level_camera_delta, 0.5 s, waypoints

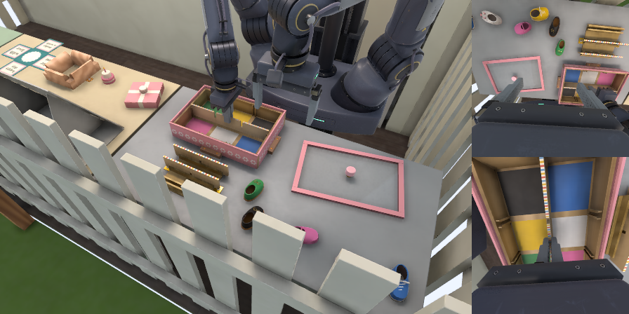R -48 677 716, 0 100 0, -47 0 -88, 4. L 87 466 512, 0 100 0, -88 0 47, 110. Base. Camera 732, -3 77 63, 100 4 0

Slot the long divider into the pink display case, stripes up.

R500510500500500500496 L500500500
